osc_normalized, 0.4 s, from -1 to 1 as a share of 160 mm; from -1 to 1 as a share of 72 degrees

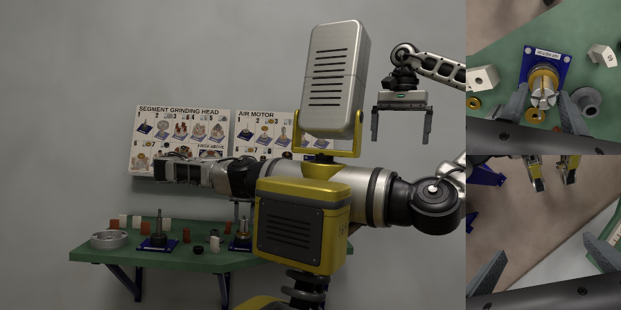R 255 -115 424, 0 0 -100, 0 100 0, 110. L 301 380 98, 0 0 -100, -51 86 0, 42. Base. Camera -714 -283 418, 81 58 -7, 58 -81 5

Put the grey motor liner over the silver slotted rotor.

[0.000, 0.000, 0.000, 0.000, 0.000, 0.000, -1.00, 0.119, -0.005, 0.340, 0.000, -0.002, 0.021, 0.23, 0.000, 0.000, 0.000]
